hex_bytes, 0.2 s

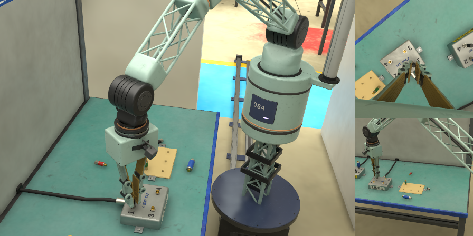R -90 810 854, 0 100 0, -78 0 -63, 12. Base. Camera 1771, 3 53 85, 100 -5 0

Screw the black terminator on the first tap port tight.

7FD80C8007FC801B7DFF7800800800
